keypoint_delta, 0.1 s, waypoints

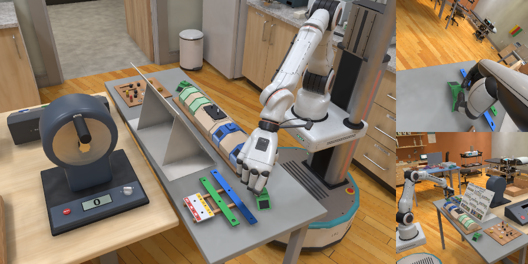R 213 781 772, 1 100 0, -44 1 -90, 4, tips 24 48 155, 25 85 157, 9 62 105, -14 57 93, -30 55 84. Base. Camera 825, 1 59 81, 100 -2 0

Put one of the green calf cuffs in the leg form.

R500504500497500495501499503t500500500i500500500m500500500r500500500l500500500 B500499500
